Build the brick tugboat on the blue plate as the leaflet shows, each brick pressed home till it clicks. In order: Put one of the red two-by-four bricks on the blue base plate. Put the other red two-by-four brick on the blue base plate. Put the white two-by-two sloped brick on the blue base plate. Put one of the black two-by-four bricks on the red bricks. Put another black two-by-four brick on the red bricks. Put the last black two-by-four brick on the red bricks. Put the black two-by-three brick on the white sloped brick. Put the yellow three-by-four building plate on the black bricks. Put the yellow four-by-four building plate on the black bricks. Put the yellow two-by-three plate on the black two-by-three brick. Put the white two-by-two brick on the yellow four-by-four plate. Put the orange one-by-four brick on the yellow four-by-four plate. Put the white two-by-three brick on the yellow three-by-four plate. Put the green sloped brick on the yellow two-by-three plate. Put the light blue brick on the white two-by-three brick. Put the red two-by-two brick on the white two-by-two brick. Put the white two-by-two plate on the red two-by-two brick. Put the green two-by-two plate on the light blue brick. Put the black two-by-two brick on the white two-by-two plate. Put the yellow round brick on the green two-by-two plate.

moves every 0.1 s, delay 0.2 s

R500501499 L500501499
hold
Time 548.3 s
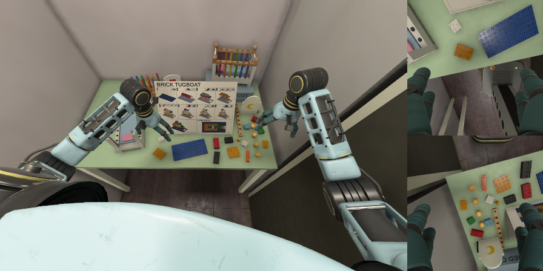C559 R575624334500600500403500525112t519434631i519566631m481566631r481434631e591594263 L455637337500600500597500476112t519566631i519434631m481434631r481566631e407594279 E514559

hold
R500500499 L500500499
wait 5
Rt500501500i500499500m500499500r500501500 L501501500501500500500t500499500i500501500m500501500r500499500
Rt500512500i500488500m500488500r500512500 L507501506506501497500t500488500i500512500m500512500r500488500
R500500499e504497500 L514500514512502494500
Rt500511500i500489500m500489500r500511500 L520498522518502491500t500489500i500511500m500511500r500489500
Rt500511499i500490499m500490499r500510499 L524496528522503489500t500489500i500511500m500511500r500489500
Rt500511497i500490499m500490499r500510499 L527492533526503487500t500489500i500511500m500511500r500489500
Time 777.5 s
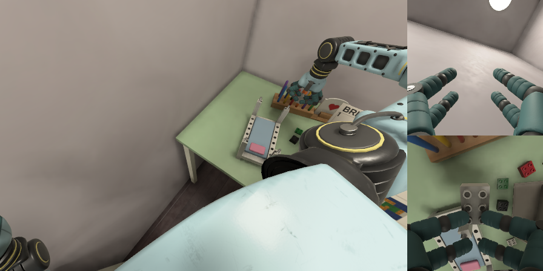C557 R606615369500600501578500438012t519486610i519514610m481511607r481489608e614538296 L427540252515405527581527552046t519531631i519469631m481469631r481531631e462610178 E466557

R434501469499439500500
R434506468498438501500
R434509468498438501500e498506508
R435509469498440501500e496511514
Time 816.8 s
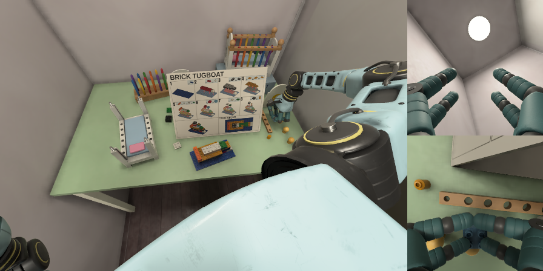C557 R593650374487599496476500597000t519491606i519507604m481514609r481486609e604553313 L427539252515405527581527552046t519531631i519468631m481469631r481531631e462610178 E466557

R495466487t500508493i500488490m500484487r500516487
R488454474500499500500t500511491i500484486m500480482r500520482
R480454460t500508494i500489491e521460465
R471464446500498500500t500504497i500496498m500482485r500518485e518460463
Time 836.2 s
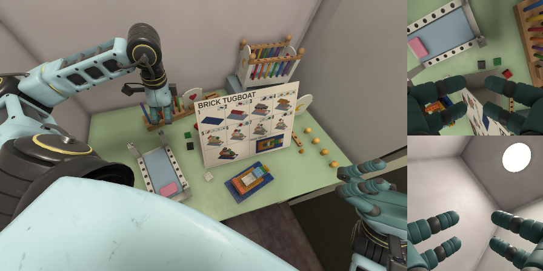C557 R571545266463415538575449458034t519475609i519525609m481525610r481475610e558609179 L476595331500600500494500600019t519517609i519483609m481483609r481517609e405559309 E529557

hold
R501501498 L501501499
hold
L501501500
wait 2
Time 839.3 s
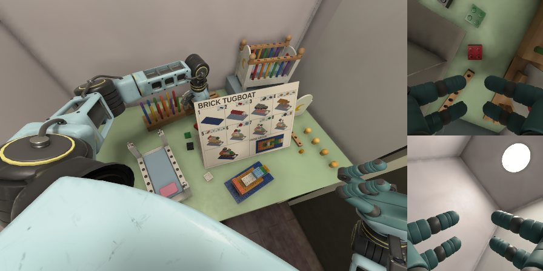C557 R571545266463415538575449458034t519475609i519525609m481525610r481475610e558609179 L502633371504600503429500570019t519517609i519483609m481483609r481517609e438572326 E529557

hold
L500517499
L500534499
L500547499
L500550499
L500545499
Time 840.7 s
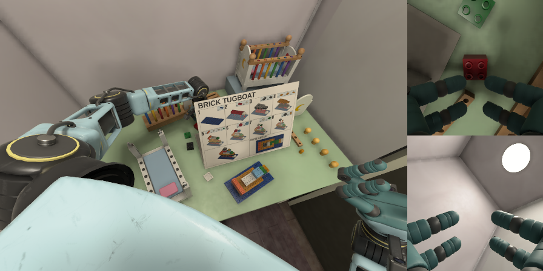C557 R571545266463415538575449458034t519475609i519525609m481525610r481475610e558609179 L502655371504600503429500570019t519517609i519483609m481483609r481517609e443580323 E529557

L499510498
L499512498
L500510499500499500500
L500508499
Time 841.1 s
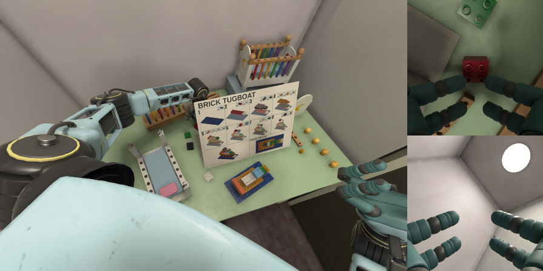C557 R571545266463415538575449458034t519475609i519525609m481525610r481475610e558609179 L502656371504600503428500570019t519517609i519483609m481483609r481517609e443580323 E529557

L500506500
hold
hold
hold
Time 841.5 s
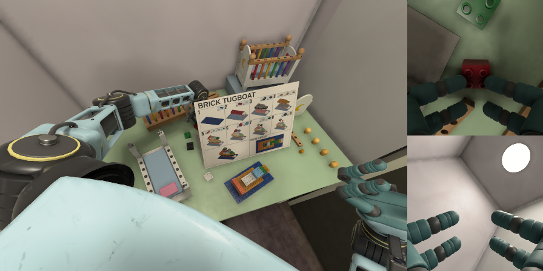C557 R571545266463415538575449458034t519475609i519525609m481525610r481475610e558609179 L502659371504600503428500569019t519517609i519483609m481483609r481517609e444581323 E529557

Lt500498499i500504498m500504498r500496498
Lt500492495i500512492m500512492r500488492
Lt500487490i500519485m500519485r500481485
Lt500487490i500518485m500518485r500482485
Lt500487491m500511493r500489493
Lt500488492i500517487m500507497r500493497
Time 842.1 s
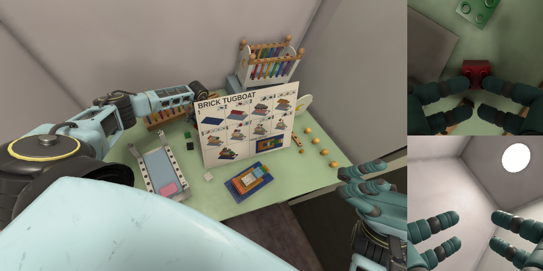C557 R571545266463415538575449458034t519475609i519525609m481525610r481475610e558609179 L502659371504600503428500569012t519515607i519486607m481493603r481507603e444581323 E529557

L500499499t500489493i500516488m500506498r500494498
L500497499t500490494i500515490m500505498r500495498
L500492499t500491495i500514491m500504498r500496498
L500486499t500492495i500512491m500503498r500497498
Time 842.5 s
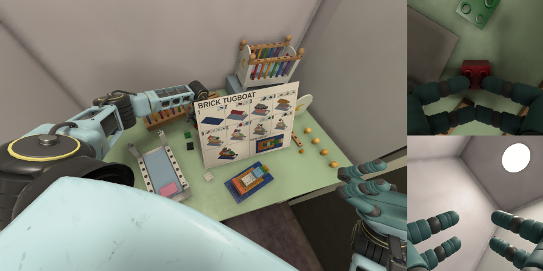C557 R571545266463415538575449458034t519475609i519525609m481525610r481475610e558609179 L502659371504600503428500569012t519515608i519486608m481495603r481505603e444581323 E529557

L500483500t500494496i500511492m500501499r500499499
L499483499t500495497i500509493m500499500r500500499
L499487499t500496498i500508495m500499501r500501501
Lm500499501
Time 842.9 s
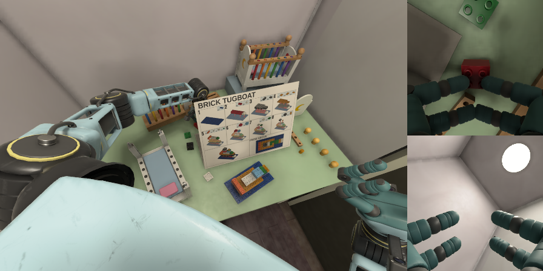C557 R571545266463415538575449458034t519475609i519525609m481525610r481475610e558609179 L502655371504600504428500569012t519514608i519486609m481494604r481506604e442580323 E529557

Lr500501501
Li500507495
Lt500496498m500499500
hold
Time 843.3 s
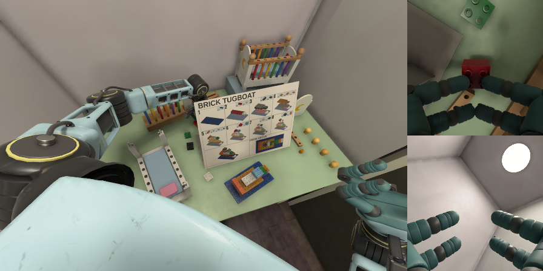C557 R571545266463415538575449458034t519475609i519525609m481525610r481475610e558609179 L502652371504600503428500569012t519514608i519486609m481492605r481507605e441579324 E529557

L500498499
L500487499
L500474500
L500462500
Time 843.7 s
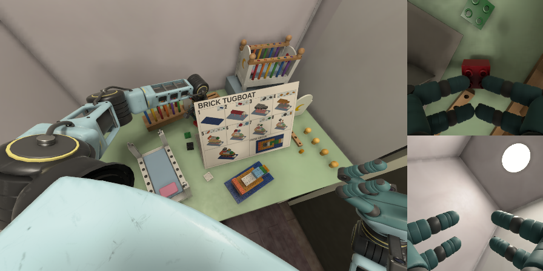C557 R571545266463415538575449458034t519475609i519525609m481525610r481475610e558609179 L502651371504600503428500569012t519515609i519486609m481492605r481508605e441579324 E529557

L500455499
L500451499
L500450499
L500449499500500501500
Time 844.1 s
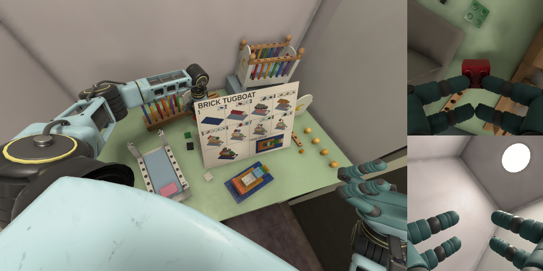C557 R571545266463415538575449458034t519475609i519525609m481525610r481475610e558609179 L502639371504600504428500569012t519515609i519486609m481492605r481508605e439575325 E529557

L500450499
L500449499
L500449499
L500449499
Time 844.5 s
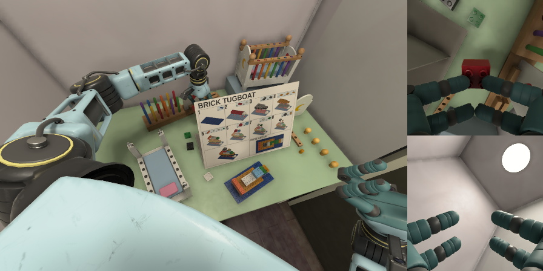C557 R571545266463415538575449458034t519475609i519525609m481525610r481475610e558609179 L502622371503600504428500569012t519515609i519486608m481492605r481508605e437570326 E529557

L501447498500501500500
L504439492500505500500
L509432484500510500500e506471508
L516436471500518500500e506465508
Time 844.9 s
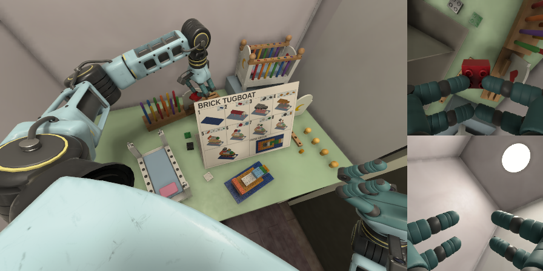C557 R571545266463415538575449458034t519475609i519525609m481525610r481475610e558609179 L502605371503600504428499570012t519515609i519486608m481492605r481508605e437565328 E529557

L523447459499525500500e506462507
L531467444499535501500e507471505
L538485434499542501500e514483505
L541506428499546501500
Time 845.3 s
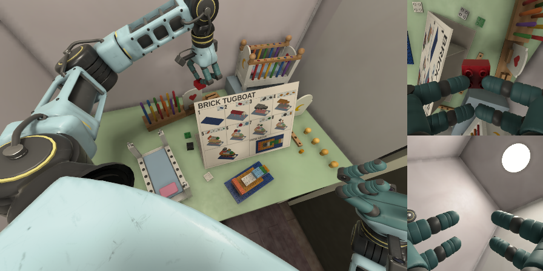C557 R571545266463415538575449458034t519475609i519525609m481525610r481475610e557609179 L508585362504600504444499583012t519515609i519486608m481492605r481508605e438555331 E529557

L541522428499546500500
L540537430499544500500
L538546432499543500500
L538552433499542500500
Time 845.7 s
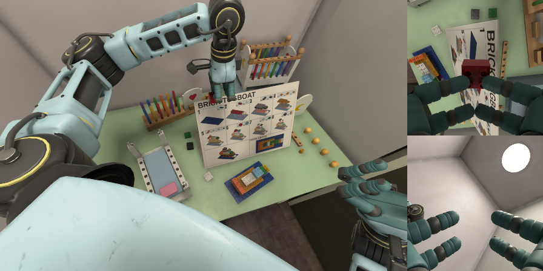C557 R571545266463415538575449458034t519475609i519525609m481525610r481475610e557610179 L521586339504600502490499599012t519515609i519486608m481492605r481508605e444551332 E529557

L537554433499542500500
L537555433498542499500
L537554434499542499500
L536553436499541499500
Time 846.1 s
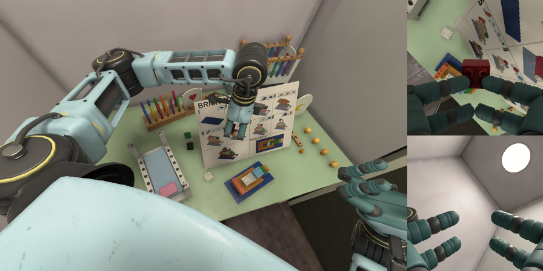C557 R571545266463415538575449458034t519475609i519525609m481525610r481475610e558609179 L533602318503600500536499593012t519515609i519486608m481492605r481508605e455558333 E529557

L535552439499539499500
L529550447499533499500
L523548458499526499500
L514543472500517499500
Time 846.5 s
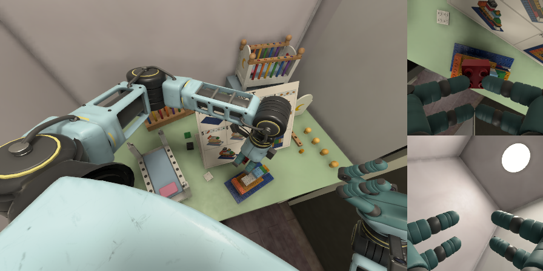C557 R571545266464415538575449458034t519475609i519525609m481525610r481475610e557609179 L544618298502600497573500568012t519515609i519486608m481492605r481508605e470566329 E529557

L507537484
L503524493500504499500
L501513497
hold
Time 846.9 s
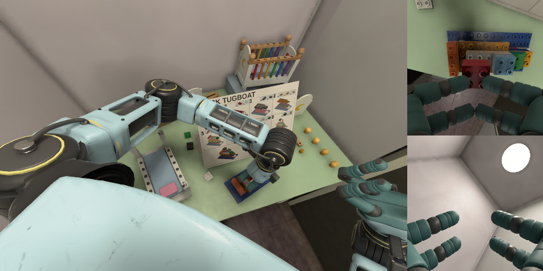C557 R571545266464415538575449458034t519475609i519525609m481525610r481475610e557610179 L549632290502600496585500553012t519515609i519486608m481492605r481508605e479572324 E529557

hold
hold
L499509499497501499500
L498516499495501498500
L498519500
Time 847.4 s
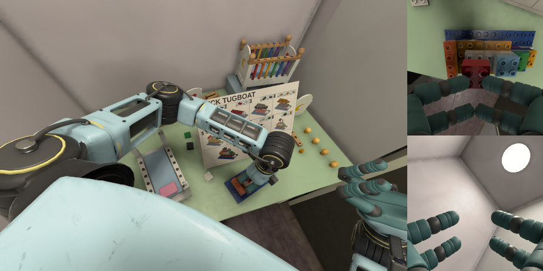C557 R571545266463415538575449458034t519475609i519525609m481525610r481475610e557610179 L549633289502600496585500552012t519515609i519486608m481492605r481508605e479573324 E529557

L498517500
L499512500
L499508499
L499505500
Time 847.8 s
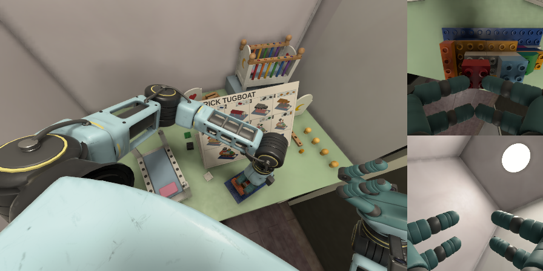C557 R571545266463415538575449458034t519475609i519525609m481525610r481475610e558609179 L549638289504600492586501551012t519515609i519486608m481492605r481508605e477576323 E529557

L499503501
hold
L501502500
hold
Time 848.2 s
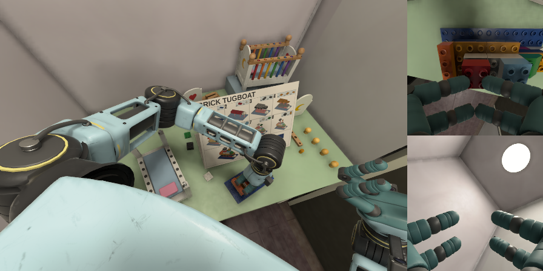C557 R571545266463415538575449458034t519475609i519525609m481525610r481475610e558610179 L549640289504600492586501552012t519515609i519487608m481492605r481508605e477576323 E529557

L501502498
hold
L499502497
L498502498i500508495m500501500
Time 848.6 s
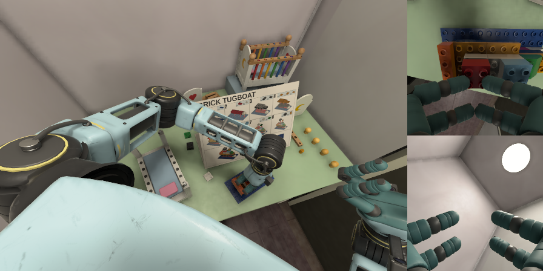C557 R571545266463415538575449458034t519475609i519525609m481525610r481475610e558610179 L549640289504600492586501552012t519515609i519487608m481492605r481508605e478576323 E529557

L497502499
L497502500
L497502501
L499503501
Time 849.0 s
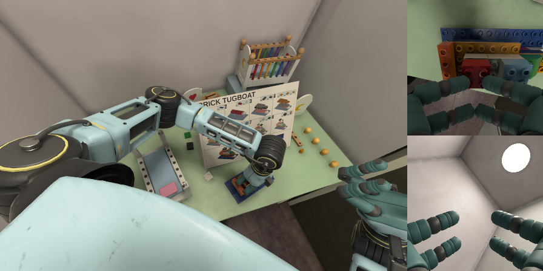C557 R571545266463415538575449458034t519475609i519525609m481525610r481475610e557610179 L549640289504600492586501552012t519515609i519487608m481492605r481508605e477576323 E529557

L500503500
L500506500
L500509500
L500511500
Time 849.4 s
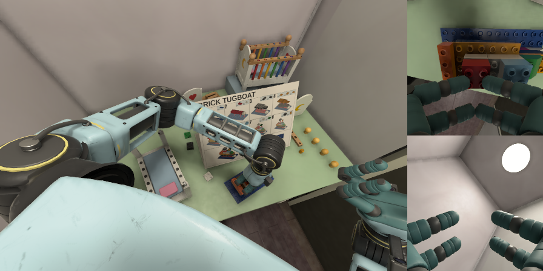C557 R571545266463415538575449458034t519475609i519525609m481525610r481475610e558610179 L549640289504600492586501552012t519515609i519487608m481492605r481508605e477576323 E529557

L500511500
L500510499t500494497m500502499r500498499
Lt500493497i500509495m500503498r500497498
L500505500t500493497i500511495m500504497r500496497
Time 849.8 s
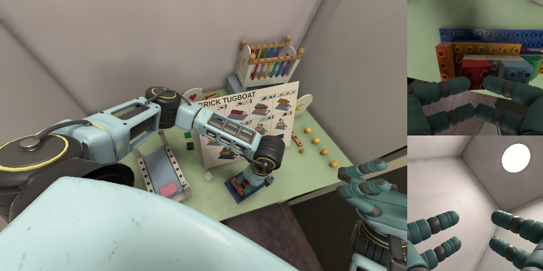C557 R571545266463415538575449458034t519475609i519525609m481525610r481475610e558610179 L549641289504600492586501552012t519515608i519487606m481492605r481508605e478577323 E529557

L500501500t500493497i500511494
L500500500
L500499499i500511494m500502498
Lt500494497m500501499r500498499
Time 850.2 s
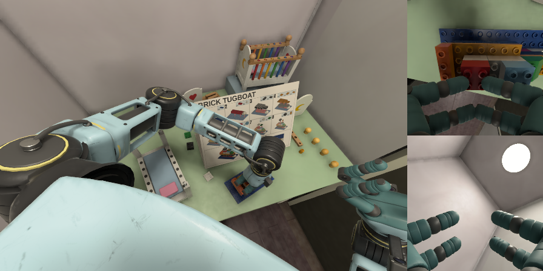C557 R571545266463415538575449458034t519475609i519525609m481525610r481475610e558610179 L549641289504600492586501552012t519514607i519486607m481494604r481506605e478577323 E529557

Lt500495497i500510495r500499500
Li500509495m500499500r500500499
Lt500495497i500508495r500501500
Li500507496m500499501
Lt500496498r500501501
hold
L499501500
hold
